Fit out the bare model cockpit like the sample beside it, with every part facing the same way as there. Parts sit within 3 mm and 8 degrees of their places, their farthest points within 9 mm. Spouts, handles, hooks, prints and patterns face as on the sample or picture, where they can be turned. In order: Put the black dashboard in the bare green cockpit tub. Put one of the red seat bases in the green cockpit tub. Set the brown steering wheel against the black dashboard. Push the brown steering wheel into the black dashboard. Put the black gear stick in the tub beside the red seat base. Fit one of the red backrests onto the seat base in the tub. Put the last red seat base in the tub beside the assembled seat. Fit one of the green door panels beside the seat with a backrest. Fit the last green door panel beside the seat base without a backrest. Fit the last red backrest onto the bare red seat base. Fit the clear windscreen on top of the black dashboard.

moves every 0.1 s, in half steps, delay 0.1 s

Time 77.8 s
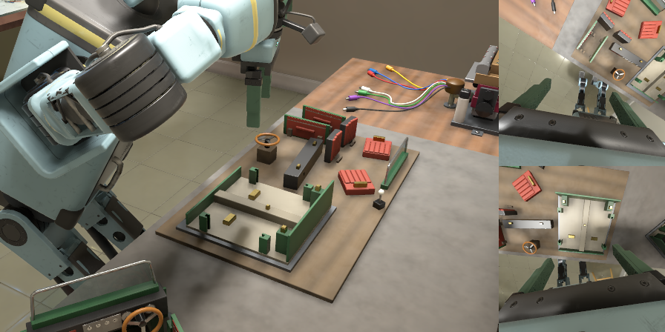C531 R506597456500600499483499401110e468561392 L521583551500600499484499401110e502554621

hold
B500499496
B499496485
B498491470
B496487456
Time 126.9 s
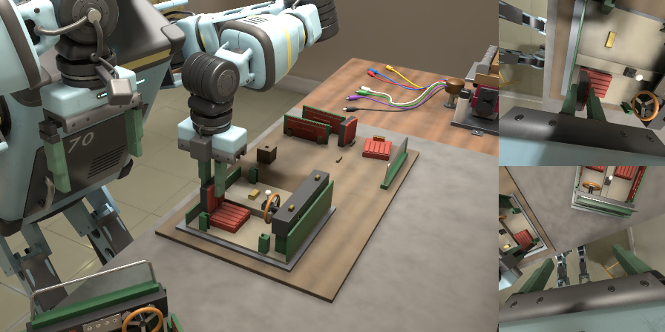C531 R452597404500600500438499421110e388561366 L487635451500600500588500453017e531571513

L500502500
hold
hold
hold
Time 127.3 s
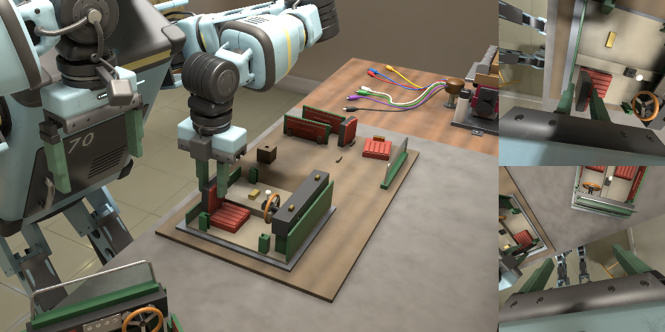C531 R452597404500600500438499421110e388561366 L487635451500600500588500453028e531571513

hold
L500484500
L500464500
L506440504e492466514
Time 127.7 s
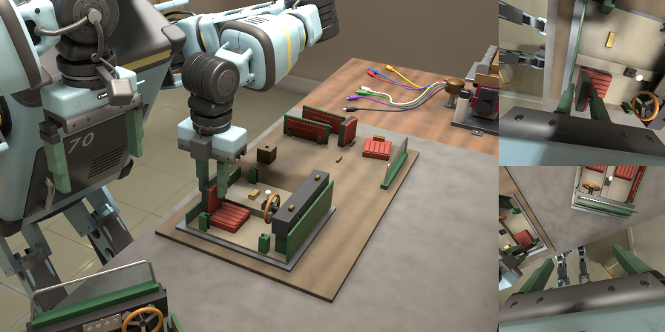C531 R452597404500600500438499421110e388561366 L487634451500600500588500453027e531571513

L514430512500500500510
L545448537
L574478560500498500500
L590500573502496502500
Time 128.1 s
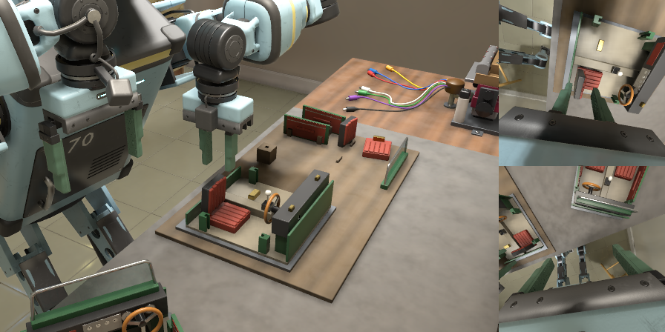C531 R452597404500600500438500421110e388561366 L491621455500600499588499453037e532565521

L592510575502494500500e521526607
L590514575500494500500e511524608
L588512573500494500500
L590512573502492500500
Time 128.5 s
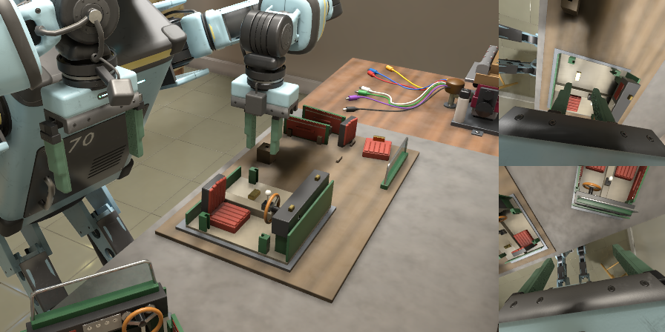C531 R452597404500600500438500421110e388561366 L511623471500600499590500456037e536571544

L592512573500492498500
L592514573500494498500
L590514573500494500500e482522575
L590512573500494500500
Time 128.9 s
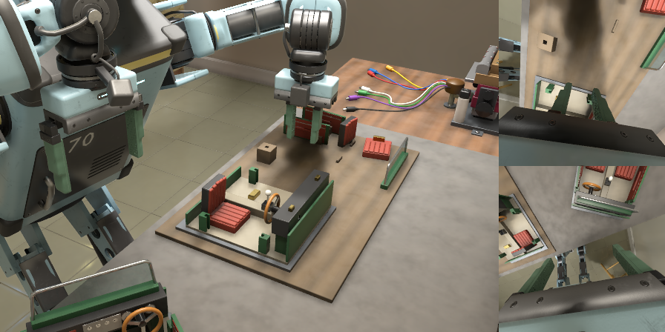C531 R452597404500600500438500421110e388561366 L531626488500600500592500461037e535579564

L590510573500494500500
L592512573502492498500
L592514571502492498500
L590514571500494500500
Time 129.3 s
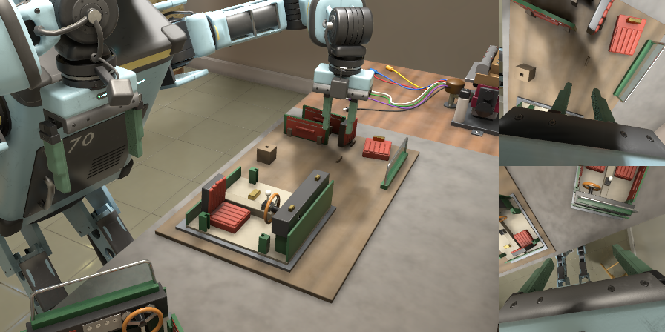C531 R452597404500600500438500421110e388561366 L551628504500600500594500466037e530584578

L590512571500494500500
L582512567
L570510556500496498500e494502510
L553506542e496496506
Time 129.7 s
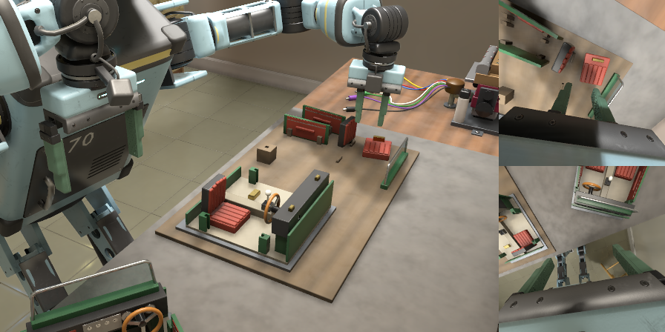C531 R452597404500600500438499421110e388561366 L570631520499600500595501470037e528588583

L535502527
L518502513
hold
hold
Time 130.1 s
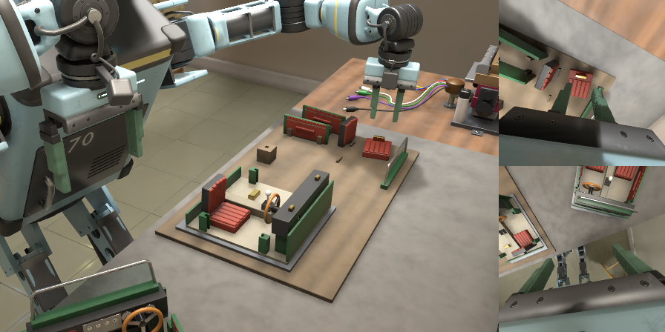C531 R452597404500600500438499421110e388560366 L579633527500600500596500471037e528587584

hold
hold
L498516500
L498534502
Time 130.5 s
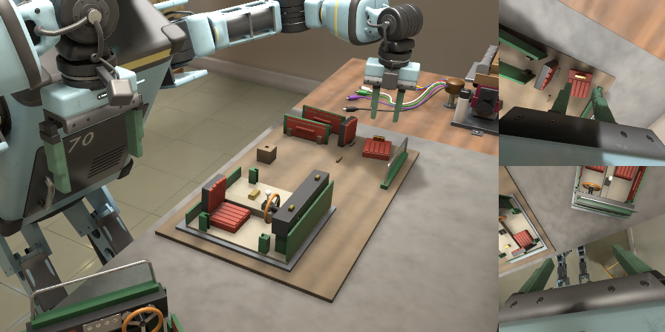C531 R452597404500600500438499421110e388561366 L579633527500600500596500471037e528587584

L496548502500498500500
L494554502
L496546502
L498534502
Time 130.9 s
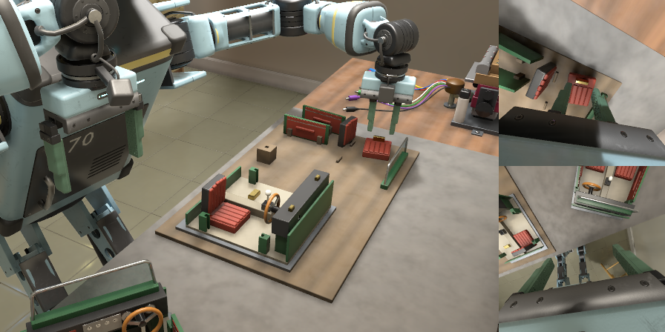C531 R452597404500600500438499421110e388561366 L578642527500600500596500472037e527590585

L500518500
hold
hold
L500500500500498500462
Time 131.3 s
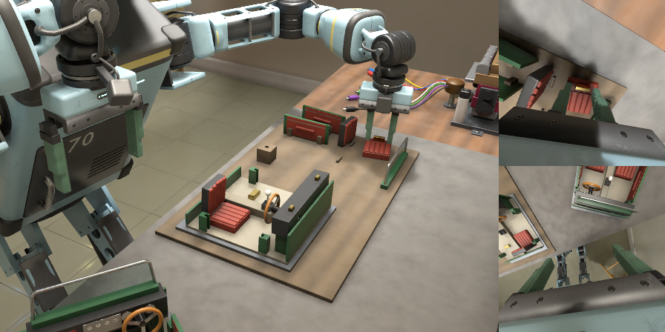C531 R452597404500600500438499421110e388560366 L578647528500600500596500472037e527591585

hold
hold
hold
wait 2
L500486500
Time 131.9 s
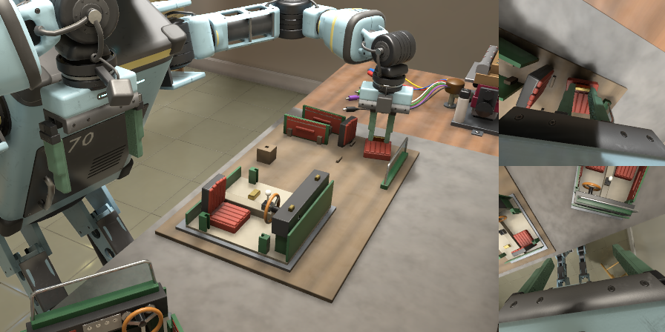C531 R452597404500600500438499421110e388560366 L578647528500600500596500473025e527591585

L500466500
L500442500
L492428496
L465434477500494500500
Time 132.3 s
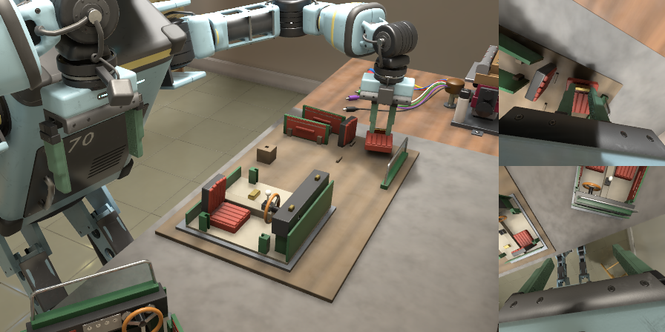C531 R452597404500600500438499421110e388561366 L578639528500600500596500473025e527590585

L437448456500484500500e500478494
L418470441500470500500
L410490437500456500500
L406502435500448502500
